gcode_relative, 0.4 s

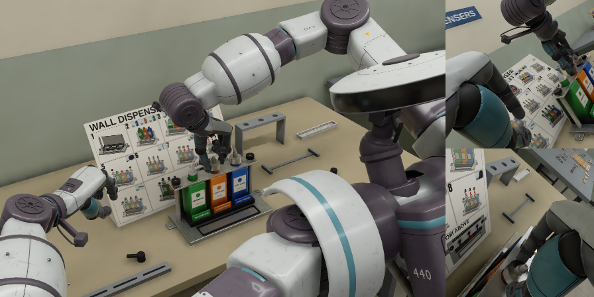R 613 136 967, 0 -1 -100, 31 -95 1, 16, tips 21 32 154, 23 82 156, 9 55 79. L 504 451 1014, 42 -41 -81, -58 57 -58, 4, tips 21 -41 153, 24 -76 155, 8 -54 93. Base. Camera -383 575 1671, 77 -36 -52, -43 -90 -2

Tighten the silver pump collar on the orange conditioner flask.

T1 G91 G1 X0.2 Y-1.3 Z0.2 A0.4 B0.3 C21.2 S19.6
T1 M100 (thumb) 0.5 -4.3 0.2
T1 M100 (index) -1.2 3.4 0.3
T2 G91 G1 X0.0 Y0.0 Z0.0 A0.0 B0.0 C0.0 S4.4
